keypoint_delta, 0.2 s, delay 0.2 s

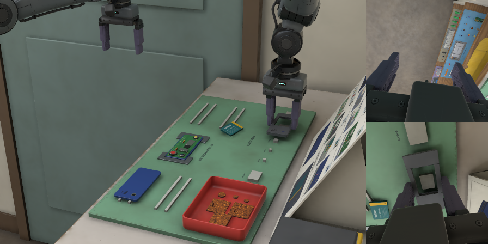R 232 626 1300, 0 100 0, 92 0 -39, 49. L -182 535 1612, 0 100 0, 93 0 -37, 94. Base. Camera 661, -1 43 90, 100 2 0

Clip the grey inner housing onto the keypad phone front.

R436483478510500495492500503 L500500500 B500500500
